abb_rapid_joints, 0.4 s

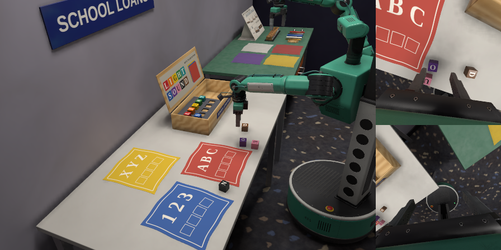R joints 148 4 -128 59 -28 101 -139, 576 -32 432, 0 0 -100, 0 -100 0, 110. L joints 42 130 -51 112 116 -78 29, 276 649 137, 0 0 -100, 63 -78 0, 54. Torso joints 462. Base. Camera -660 1674 961, 69 -51 -52, -63 -77 -7
T_ROB_R: MoveAbsJ [147.5,3.8,-127.8,58.7,-27.8,101.2,-139.4], vmax, fine, tool0;
T_ROB_R: g_MoveTo 110.0;
T_ROB_L: MoveAbsJ [41.6,129.9,-50.7,112.2,116.4,-77.9,28.8], vmax, fine, tool0;
T_ROB_L: g_MoveTo 54.0;
Set_torso [461.7];
Set_base [0.0,0.0,0.0];

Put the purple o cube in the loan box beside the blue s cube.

T_ROB_R: MoveAbsJ [147.5,3.8,-127.9,58.7,-27.8,101.1,-139.4], vmax, fine, tool0;
T_ROB_L: MoveAbsJ [44.3,131.5,-60.5,117.4,112.8,-70.9,28.4], vmax, fine, tool0;
